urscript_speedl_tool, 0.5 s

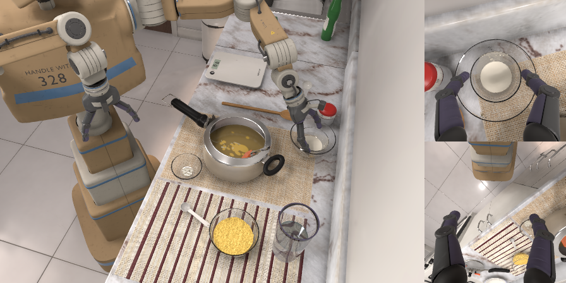R -282 735 619, 0 100 0, 88 0 48, 126, tips 0 -74 146, 0 74 147. L 323 860 685, 49 83 -27, -48 0 -88, 98, tips 0 57 147, 0 -57 148. Camera 919, 0 79 61, 100 0 0

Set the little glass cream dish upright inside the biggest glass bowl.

speedl(in_tool([-0.001, 0.000, 0.000, 0.00, 0.00, 0.00]), a=5) # right
rq_move(0) # right
set_thumb([0.000, 0.000, 0.000]) # right
set_index([0.000, 0.000, 0.000]) # right
speedl(in_tool([0.017, 0.000, -0.028, 0.00, 0.00, 0.00]), a=5) # left
rq_move(23) # left
set_thumb([0.000, 0.004, -0.002]) # left
set_index([0.000, -0.004, -0.002]) # left
